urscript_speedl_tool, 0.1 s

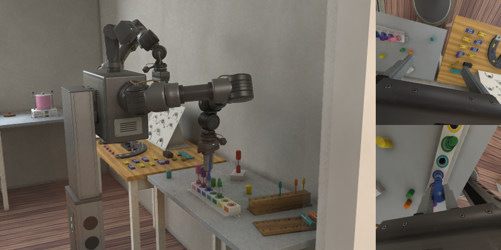R 79 590 1823, -2 100 1, -55 0 -83, 25. L -139 312 2130, 0 100 0, -45 0 90, 110. Base. Camera 734, 0 21 98, 100 2 0

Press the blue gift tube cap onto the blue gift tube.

speedl(in_tool([0.027, 0.003, 0.054, 0.00, -0.70, -0.01]), a=5) # right
rq_move(254) # right
speedl(in_tool([0.000, 0.000, 0.000, 0.00, 0.00, 0.00]), a=5) # left
rq_move(0) # left
set_base([0.000, 0.000, 0.00])
